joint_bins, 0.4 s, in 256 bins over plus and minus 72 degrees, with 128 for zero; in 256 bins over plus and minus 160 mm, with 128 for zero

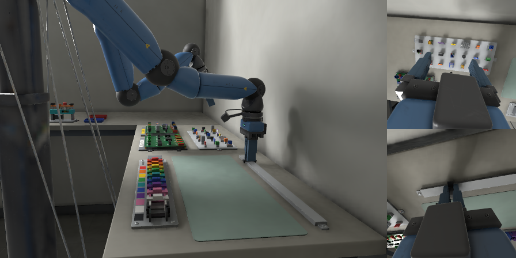R joints -25 39 48 0 -86 19, 598 24 22, 1 0 -100, 11 -99 0, 12. L joints 23 8 122 0 -105 -23, 492 391 182, 39 16 -91, 3 -99 -16, 94. Torso joints 761. Base. Camera 368 -916 278, 4 98 -17, 100 -4 2

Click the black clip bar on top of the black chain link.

130 118 158 128 108 126 0 128 128 128 128 128 128 255 128 128 128 128
